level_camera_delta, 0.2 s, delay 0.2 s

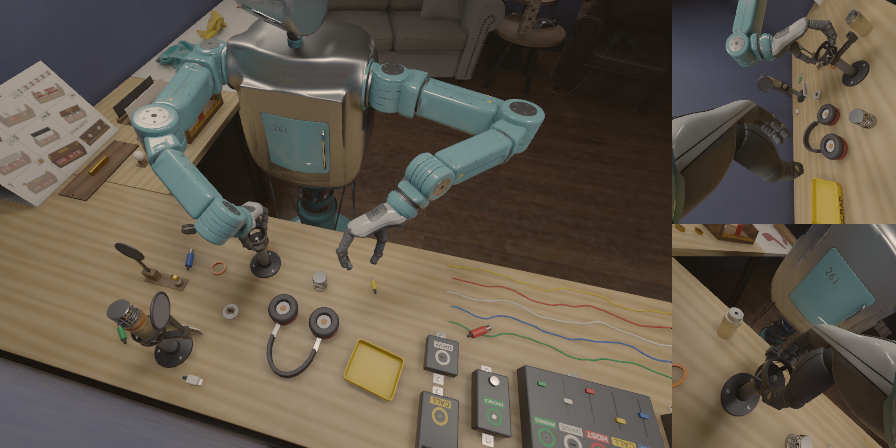R -204 670 464, 0 100 0, 23 0 97, 51, tips 15 13 124, 21 79 125, 4 80 125. L 57 592 344, -8 92 -39, 97 17 20, 42, tips 15 -18 125, 21 -75 126, 4 -76 125. Base. Camera 823, 0 80 60, 100 0 0

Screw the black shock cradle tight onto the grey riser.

R501500501500569500484t501515498i500490499m500493499 L500500500t500500500i500500500m500500500 B500500500
